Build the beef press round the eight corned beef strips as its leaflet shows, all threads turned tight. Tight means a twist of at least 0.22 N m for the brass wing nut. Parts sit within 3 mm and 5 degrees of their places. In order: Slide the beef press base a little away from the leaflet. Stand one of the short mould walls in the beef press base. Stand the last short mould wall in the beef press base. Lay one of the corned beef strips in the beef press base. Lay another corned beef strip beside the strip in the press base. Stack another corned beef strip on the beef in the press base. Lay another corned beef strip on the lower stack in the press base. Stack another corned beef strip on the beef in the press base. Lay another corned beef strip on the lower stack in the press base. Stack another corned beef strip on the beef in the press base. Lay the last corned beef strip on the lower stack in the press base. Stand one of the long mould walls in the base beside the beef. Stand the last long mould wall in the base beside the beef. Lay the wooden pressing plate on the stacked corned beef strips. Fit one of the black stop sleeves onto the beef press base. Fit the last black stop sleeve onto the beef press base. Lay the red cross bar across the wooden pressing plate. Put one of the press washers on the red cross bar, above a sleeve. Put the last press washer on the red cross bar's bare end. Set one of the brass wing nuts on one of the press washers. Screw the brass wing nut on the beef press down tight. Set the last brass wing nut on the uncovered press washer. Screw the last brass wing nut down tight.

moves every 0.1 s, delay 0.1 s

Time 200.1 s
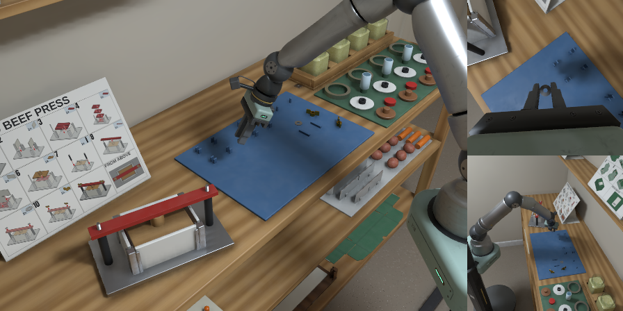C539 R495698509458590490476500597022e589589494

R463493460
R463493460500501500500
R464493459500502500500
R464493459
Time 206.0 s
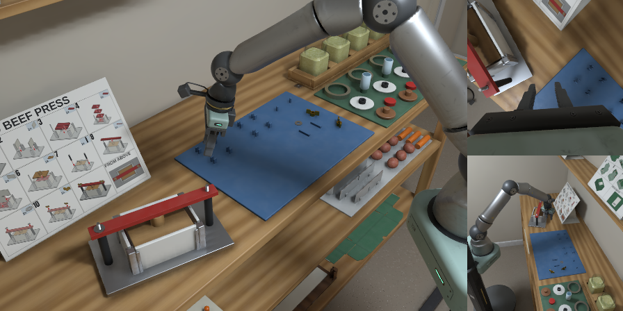C539 R479689490476597497491500600038e567586466

R535509539501501496500
R535509539501501496500e515500519
R535509539500501496500e515501520
R535509540500501497500
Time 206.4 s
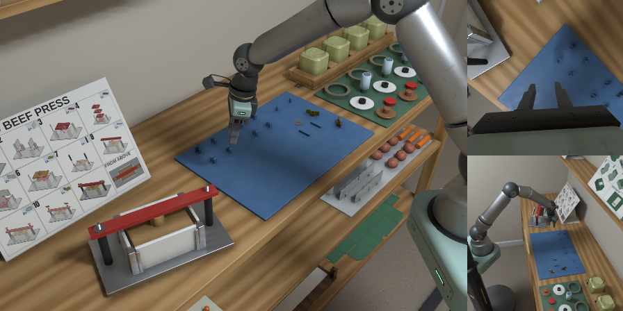C539 R494693507482598499492500600038e573585474

R535509539500501497500
R536509538500501496500
R536509539500501496500
R535509539501501496500
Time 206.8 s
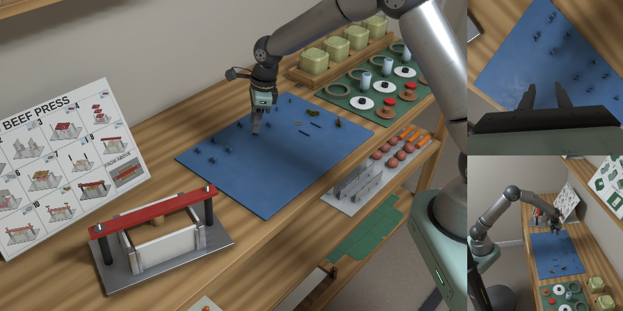C539 R510696525487599499494501600038e578586482

R535509539501501496500
R535509538500501496500
R535509539500501497500
R535509540500501497500
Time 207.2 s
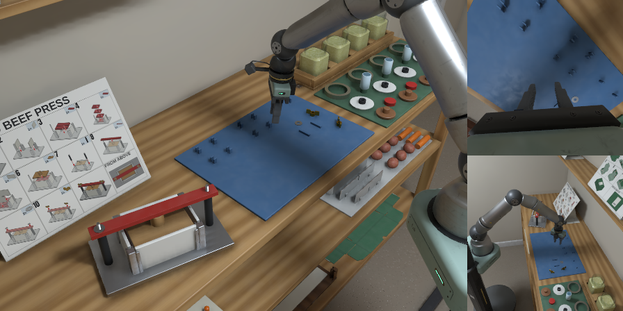C539 R525700542493600499495500600038e582589490

R535511539500501496500
R534515537501501496500
R531519534501501497500
R522522524500501497500
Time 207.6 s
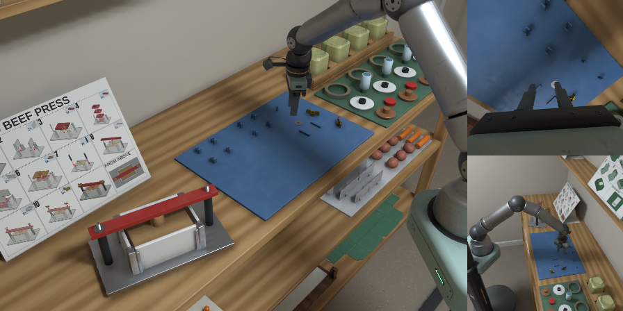C539 R540706559498600500496500600038e586595499

R512522513
R504514505
hold
hold
